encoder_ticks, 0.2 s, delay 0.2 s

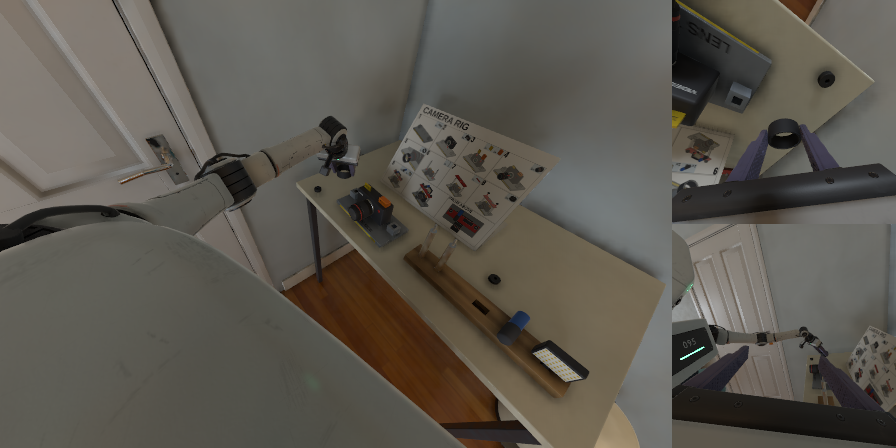R joints 32 40 1 101 -54 85 -29, 435 -165 1195, 2 100 -7, 94 -5 -34, 128. L joints 58 38 -48 53 -140 61 -148, 707 462 873, 52 21 -83, -37 93 0, 58. Torso joints 393. Base. Head 38 48. Camera 132 49 1361, 53 41 -74, 62 -79 0
2413,2508,2060,3195,1435,3019,1724,128,2710,2477,1502,2647,461,2739,362,58,393,0,0,2048,2481,2593

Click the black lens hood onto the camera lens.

2413,2508,2060,3195,1435,3019,1724,128,2713,2479,1502,2651,462,2744,363,48,393,0,0,2048,2481,2593
